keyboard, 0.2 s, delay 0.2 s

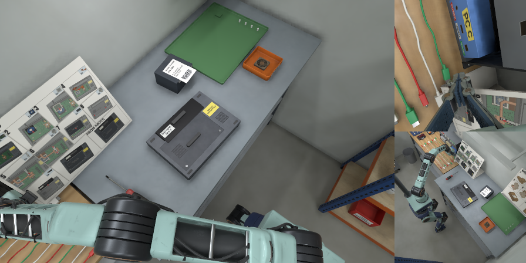R -539 834 163, -40 87 30, -69 -50 52, 0. Base. Camera 884, 0 89 45, 100 0 0

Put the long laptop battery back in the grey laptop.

-
